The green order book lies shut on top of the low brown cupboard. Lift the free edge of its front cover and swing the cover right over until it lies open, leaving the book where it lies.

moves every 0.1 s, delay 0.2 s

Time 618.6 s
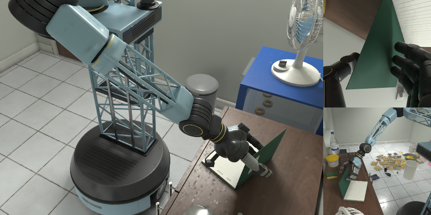C541 R576683399575566498485519597065t500455676i530543678m500543678r470543678e436562414

R509510486513510501500t500499500i500501500m500501500r500501500e503524497
R508511486513509501500t500496500i500504500m500504500r500504500e503522498
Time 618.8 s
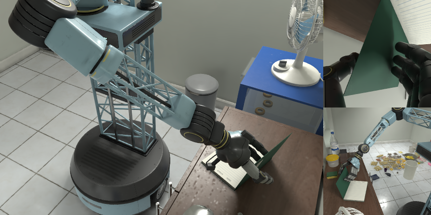C541 R577685396575566500492510599068t500453676i530545678m500545678r470545678e434569412

R507513488513509501500t500493500i500506500m500506500r500506500
R507512489512509501500t500490500i500509500m500509500r500509500
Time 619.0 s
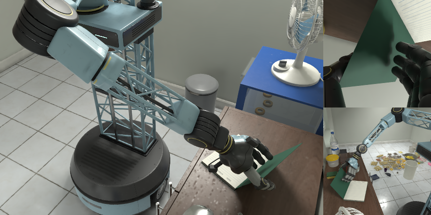C541 R579688393574567501499500600070t500452676i530546678m500546678r470546678e434574412

R507512490511508501500t500490500i500510500m500510500r500510500
R507513490510508501500i500507500r500507500
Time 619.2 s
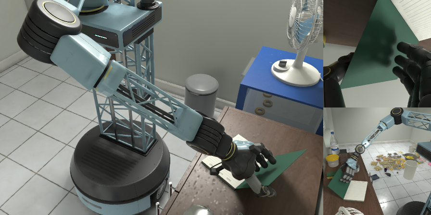C541 R581690391574568503505491599078t500448676i530550678m500550678r470550678e435579411

R506513491510508501500e506519500
R506512493510508501500m500501500
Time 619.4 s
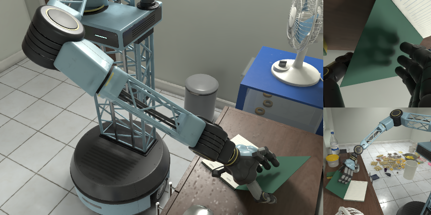C541 R582693389573568504511483598090t500443676i530556678m500556678r470556678e436583411

R505511494509508502500
R505510495508507502500e509511501
